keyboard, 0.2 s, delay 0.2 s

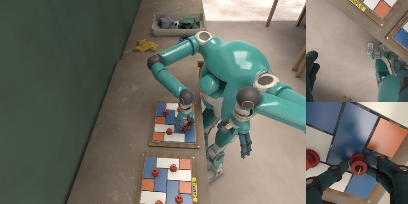R 129 947 706, 1 100 0, 94 -1 35, 28, tips 0 -23 145, 12 22 147, -12 22 147. L 279 711 462, 0 100 0, -46 0 89, 126, tips 0 75 145, 12 -74 147, -12 -74 147. Base. Camera 995, -4 72 69, 100 5 0

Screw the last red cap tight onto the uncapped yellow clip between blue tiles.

R> d1 s1 q23 x1
